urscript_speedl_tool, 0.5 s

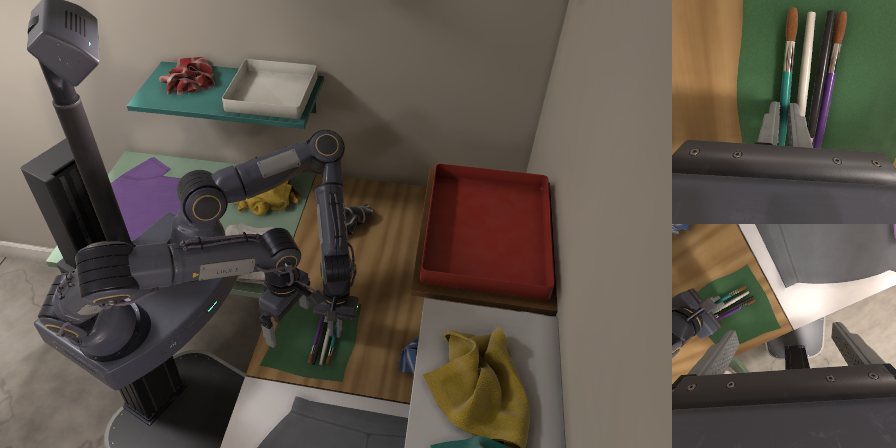R -126 1091 817, 0 100 0, -55 0 -83, 110. L -30 1385 1002, -3 99 -13, -98 0 22, 10. Base. Camera 2154, -1 70 72, 100 2 0

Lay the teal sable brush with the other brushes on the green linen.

speedl(in_tool([0.000, 0.000, 0.000, 0.00, 0.00, 0.00]), a=5) # right
rq_move(0) # right
speedl(in_tool([0.002, 0.013, -0.014, 0.00, 0.00, 0.00]), a=5) # left
rq_move(238) # left
set_base([0.000, 0.000, 0.000])
